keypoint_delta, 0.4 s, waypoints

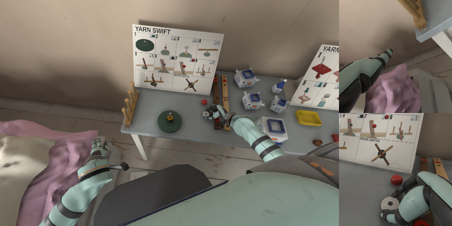R 213 659 377, -66 74 14, 16 -4 99, 16, tips 14 17 104, 12 56 105, 5 37 56. L -240 618 134, -12 99 -7, 49 0 -87, 24, tips 47 -87 63, 23 -120 82, 4 -127 88. Base. Camera 671, 3 87 49, 100 -4 0

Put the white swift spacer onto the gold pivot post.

R474462493502499515498500486t500507499i501494499m500501499 L500500500502500496498500504t500500500i500499499m500497496 B500500500
